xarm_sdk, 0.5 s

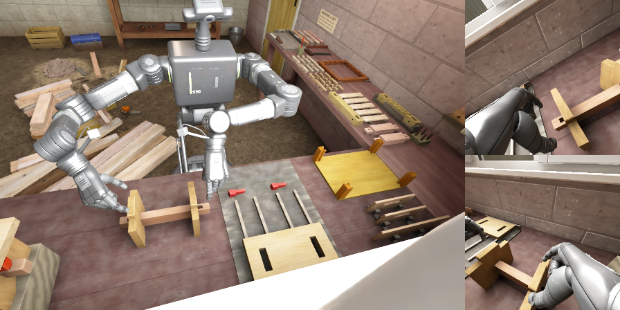R 571 -330 193, -6 54 -84, 99 12 0, 46, tips 15 5 125, 15 90 126, 6 43 74, -10 41 66, -21 39 60. L 567 -79 170, 2 -17 -99, -100 -1 -1, 44, tips 15 -5 125, 15 -85 125, 6 -44 74, -10 -41 66, -21 -39 59. Base. Camera 983 -146 792, -64 22 -73, 24 97 8
right.set_servo_cartesian([570.8, -330.3, 193.1, 179.7, -33.0, 97.0])
right.set_gripper_position(411)
right.move_thumb(14.9, 5.2, 124.6)
right.move_index(15.2, 89.9, 125.5)
right.move_middle(5.9, 43.4, 74.1)
right.move_ring(-9.8, 40.6, 66.3)
right.move_little(-21.4, 39.4, 59.6)
left.set_servo_cartesian([567.1, -78.9, 170.4, -179.2, -9.9, -89.5])
left.set_gripper_position(393)
left.move_thumb(15.1, -5.1, 124.6)
left.move_index(14.8, -85.5, 125.3)
left.move_middle(6.2, -43.5, 74.2)
left.move_ring(-10.0, -40.7, 65.6)
left.move_little(-21.1, -39.3, 59.2)
base.move(0.0, 0.0, 0.0)

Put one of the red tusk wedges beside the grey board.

right.set_servo_cartesian([534.1, -300.9, 208.9, 179.3, -22.5, 117.5])
right.set_gripper_position(201)
right.move_thumb(15.3, 23.1, 123.7)
right.move_index(15.7, 69.0, 124.5)
right.move_middle(5.7, 43.5, 73.6)
right.move_ring(-9.9, 40.6, 64.4)
right.move_little(-21.0, 39.5, 59.4)
left.set_servo_cartesian([524.9, 14.6, 99.2, -179.8, -6.0, -85.5])
left.set_gripper_position(215)
left.move_thumb(15.1, -20.2, 123.6)
left.move_index(15.3, -67.4, 124.3)
left.move_middle(6.2, -44.0, 73.9)
left.move_ring(-10.0, -40.6, 65.1)
left.move_little(-21.4, -39.4, 59.0)
base.move(-0.1, 0.1, 0.0)
